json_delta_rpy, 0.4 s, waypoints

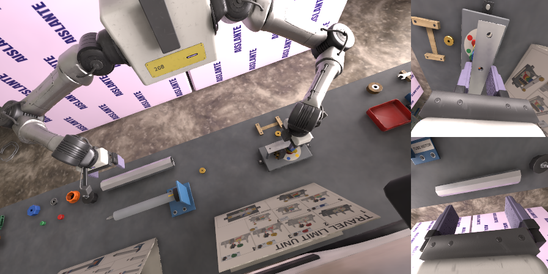R 315 -371 223, 0 0 -100, 0 -100 0, 94. L 418 308 128, 0 0 -100, 100 0 0, 32. Base. Camera 659 24 851, -46 -3 -89, 28 94 -18

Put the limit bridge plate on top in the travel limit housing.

{"right": {"position": {"x": 0.1, "y": 0.0, "z": 0.0}}, "left": {"position": {"x": -0.2, "y": -0.2, "z": -3.0}, "rotation": {"roll": -0.1, "pitch": -0.1, "yaw": 0.0}, "grip": 0.00}, "base": {"forward": -0.1, "left": -0.2, "turn_left": 0.0}}
